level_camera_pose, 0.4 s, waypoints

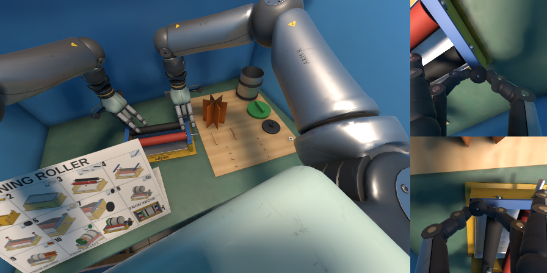R -97 496 489, 3 100 -3, 31 -4 -95, 16, tips 0 -19 143, 23 89 140, 0 15 145, -23 87 140. L -346 496 439, 6 100 -3, -91 6 41, 19, tips 0 19 144, 23 -89 140, 0 -18 146, -23 -88 140. Base. Head -27 54. Camera 1414, 0 81 59, 100 0 0
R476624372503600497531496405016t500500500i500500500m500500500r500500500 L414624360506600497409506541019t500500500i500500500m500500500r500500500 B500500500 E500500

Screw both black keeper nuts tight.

R477624373500600496457496410001t500536478i500501500m500451459r500493504 L414624360502600495461506592004t500463477i500504502m500553458r500507503
